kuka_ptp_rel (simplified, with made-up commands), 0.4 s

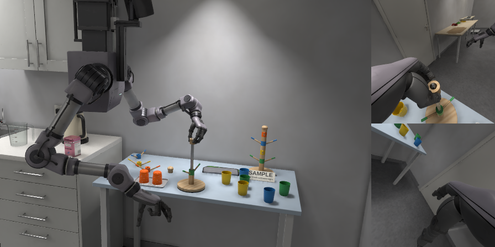R joints -37 13 120 2 -37 -5, 303 -328 914, 17 -17 -97, 97 22 13, 96, tips 15 -12 123, 26 105 124, 5 106 125, -11 40 66, -27 37 59. L joints 9 35 110 79 -92 -15, 429 275 1076, -32 -31 -90, -68 73 -1, 24, tips 15 -27 124, 22 -65 125, 5 -66 125, -12 -43 56, -28 -40 51. Torso joints 616. Base. Camera 469 -1487 1568, -5 97 -22, 100 5 3

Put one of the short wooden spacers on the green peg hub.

L: PTP_REL {A1 -1.91, A2 -6.57, A3 -9.33, A4 -6.79, A5 2.01, A6 -10.77}
L: GRIP(8.9)
L: SET_middle({middle_x 0.0, middle_y 1.2, middle_z -0.5})
